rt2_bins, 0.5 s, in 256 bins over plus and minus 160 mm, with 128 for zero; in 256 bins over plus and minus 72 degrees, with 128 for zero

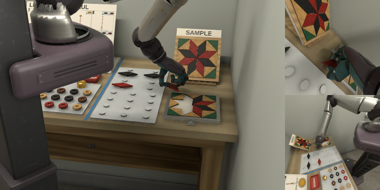R 531 85 28, 1 0 -100, 80 -61 0, 16, tips 17 25 106, 17 68 108, 6 44 67, -10 41 60, -22 40 54. Base. Camera -315 -735 608, 57 68 -46, 76 -65 0

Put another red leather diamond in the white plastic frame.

0 130 81 123 128 128 109 220 128 128 128 128 128 128 128 128 128 128 128 128 128 128 128 128 128 128
